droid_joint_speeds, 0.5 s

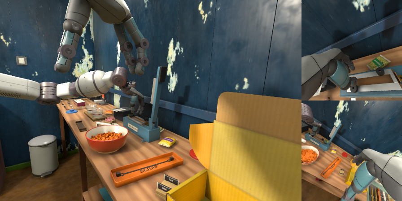R joints 113 78 -44 130 82 -94 48, 578 -352 359, 0 0 -100, 100 0 0, 119, tips 21 -14 152, 30 130 154, 6 130 155. L joints 102 27 -59 83 33 -90 63, 939 124 101, 0 -1 -100, -94 -34 1, 25, tips 24 -38 152, 34 -83 154, 9 -83 154. Torso joints 309. Base. Camera 472 -652 345, 58 79 -18, 81 -59 2

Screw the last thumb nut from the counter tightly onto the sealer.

[0.00, 0.00, 0.00, 0.00, 0.00, 0.00, 0.00, 0.00, 0.000, 0.000, 0.000, 0.000, 0.000, 0.000, 0.000, 0.000, 0.000, -0.03, 0.02, 0.01, 0.12, -0.01, -0.07, 0.06, 0.70, -0.005, 0.012, 0.000, 0.000, 0.000, 0.000, 0.000, 0.000, 0.000, 0.000, 0.000, 0.000, 0.000]
